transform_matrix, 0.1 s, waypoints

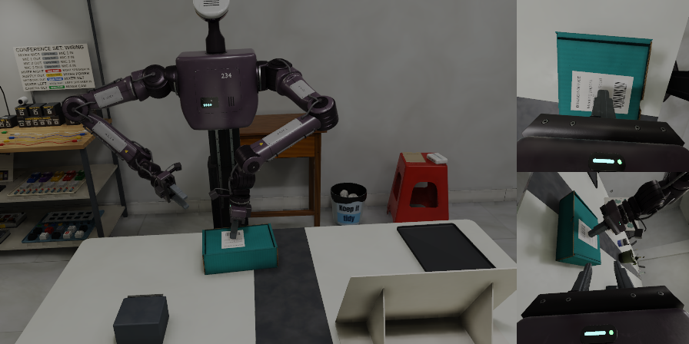R 311 -142 181, 68 66 -32, 41 1 91, 40. L 411 25 91, 1 -21 -98, -100 -5 0, 0. Base. Camera 1695 75 846, -92 3 -38, 5 100 -4
right matrix: -0.608 0.409 0.681 0.311 0.750 0.014 0.661 -0.142 0.261 0.912 -0.316 0.181; gripper: 0.040
left matrix: 0.044 -0.999 0.012 0.411 -0.977 -0.046 -0.207 0.025 0.207 -0.003 -0.978 0.091; gripper: 0.000
base: 0.000 0.000 0.000

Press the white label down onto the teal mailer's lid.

right matrix: -0.610 0.404 0.682 0.311 0.750 0.017 0.661 -0.142 0.255 0.915 -0.313 0.181
left matrix: 0.055 -0.998 0.010 0.376 -0.974 -0.056 -0.218 0.023 0.218 0.002 -0.976 0.093
base: -0.001 0.000 0.001
